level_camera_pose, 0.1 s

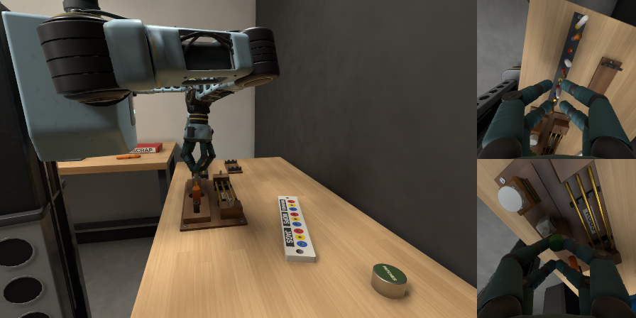R -132 204 708, -5 98 -17, 94 -1 -35, 16, tips 19 -16 130, 19 16 131, -19 5 130, -19 -7 130. L -178 159 1010, 0 100 0, 90 0 44, 10, tips 19 13 131, 19 -13 130, -19 -13 131, -19 13 131. Base. Camera 309, 0 25 97, 100 1 0
R467551427495598483594499465016t500500500i500500500m500500500r500500500 L455540502500600500590500544010t500500500i500500500m500500500r500500500 B500500500

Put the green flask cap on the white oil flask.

R463552430494598483594500466002t500510497i500485494m500486493r500513493 L456540502500600500590500544010i500501500
